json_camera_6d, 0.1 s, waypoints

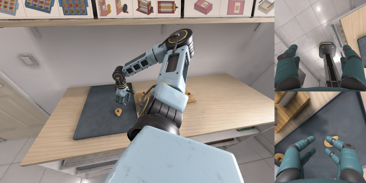R -92 68 643, 1 74 67, -43 61 -67, 26, tips 19 -21 131, 19 21 131, -19 21 131, -19 -20 131. L -528 262 106, 0 74 67, 34 -63 70, 112, tips 19 66 131, 19 -66 131, -19 -66 131, -19 66 131. Base. Head -70 42. Camera 578, 0 -74 -67
{"right": {"position": [-0.092, 0.068, 0.643], "rotation": [0.904, 0.280, -0.322, -0.427, 0.612, -0.665], "gripper": 0.026, "thumb": [0.019, -0.021, 0.131], "index": [0.019, 0.021, 0.131], "middle": [-0.019, 0.021, 0.131], "ring": [-0.019, -0.020, 0.131]}, "left": {"position": [-0.528, 0.262, 0.106], "rotation": [-0.941, -0.227, 0.250, 0.338, -0.630, 0.700], "gripper": 0.112, "thumb": [0.019, 0.066, 0.131], "index": [0.019, -0.066, 0.131], "middle": [-0.019, -0.066, 0.131], "ring": [-0.019, 0.066, 0.131]}, "base": [0.000, 0.000, 0.000], "head": [-1.226, 0.733]}

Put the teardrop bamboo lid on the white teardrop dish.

{"right": {"position": [-0.148, 0.098, 0.648], "rotation": [0.874, 0.331, -0.356, -0.486, 0.584, -0.650], "gripper": 0.026, "thumb": [0.019, -0.020, 0.131], "index": [0.019, 0.021, 0.131], "middle": [-0.019, 0.021, 0.131], "ring": [-0.019, -0.021, 0.131]}, "left": {"position": [-0.528, 0.263, 0.106], "rotation": [-0.941, -0.227, 0.250, 0.338, -0.631, 0.699], "gripper": 0.112, "thumb": [0.019, 0.066, 0.131], "index": [0.019, -0.066, 0.131], "middle": [-0.019, -0.066, 0.131], "ring": [-0.019, 0.066, 0.131]}, "base": [0.000, 0.000, 0.000], "head": [-1.211, 0.734]}
